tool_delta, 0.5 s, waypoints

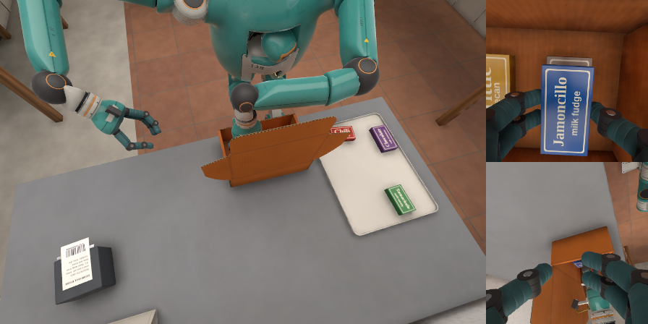R -269 563 324, 65 75 -11, 16 1 99, 29, tips 0 -24 145, 12 23 146, -12 23 147. L 9 687 342, 4 99 -13, -97 1 -23, 42, tips 0 29 145, 12 -30 146, -12 -30 146. Base. Camera 753, -1 92 40, 100 1 0

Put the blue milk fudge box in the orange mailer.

R500500500500500500501t500500500i500500500m500500500 L496501524500500500498t500501500m500500500 B500500500
